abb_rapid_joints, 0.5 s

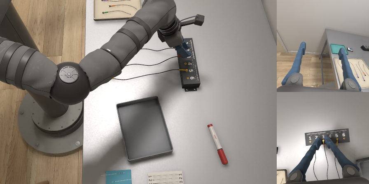R joints 77 14 -90 78 -145 80 30, 669 17 74, 42 12 -90, 28 -96 0, 14. L joints -47 25 67 126 -107 55 -41, 314 607 195, 93 6 -36, 9 -99 8, 124. Camera 596 -557 896, -7 42 -90, 99 16 0
T_ROB_R: MoveAbsJ [77.2,13.8,-89.8,77.7,-145.2,80.5,30.1], vmax, fine, tool0;
T_ROB_R: g_MoveTo 14.0;
T_ROB_L: MoveAbsJ [-47.3,24.6,67.0,125.6,-106.6,54.9,-41.3], vmax, fine, tool0;
T_ROB_L: g_MoveTo 124.0;

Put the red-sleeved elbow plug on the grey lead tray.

T_ROB_R: MoveAbsJ [75.4,12.5,-89.8,74.4,-145.7,77.9,29.8], vmax, fine, tool0;
T_ROB_L: MoveAbsJ [-47.3,24.6,67.0,125.5,-106.5,54.9,-41.4], vmax, fine, tool0;
